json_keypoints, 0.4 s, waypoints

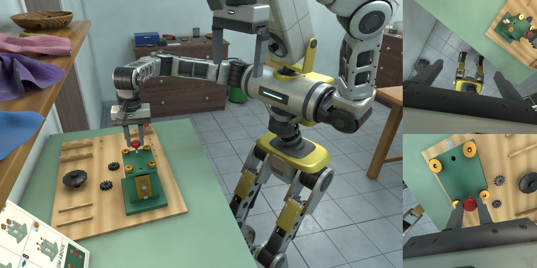R 518 -201 1012, 0 0 -100, 88 -48 0, 29. L 392 94 1305, 0 0 -100, 0 -100 0, 110. Base. Camera 830 507 1486, -54 -66 -51, -77 64 0
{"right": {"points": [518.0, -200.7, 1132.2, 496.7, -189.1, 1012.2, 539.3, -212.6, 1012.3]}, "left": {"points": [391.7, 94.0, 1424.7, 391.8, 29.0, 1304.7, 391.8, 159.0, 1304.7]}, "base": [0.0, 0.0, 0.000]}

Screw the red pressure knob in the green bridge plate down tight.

{"right": {"points": [517.7, -200.7, 1132.4, 489.9, -185.5, 1012.4, 545.6, -216.4, 1012.5]}, "left": {"points": [391.6, 94.1, 1424.8, 391.8, 29.1, 1304.8, 391.8, 159.1, 1304.8]}}
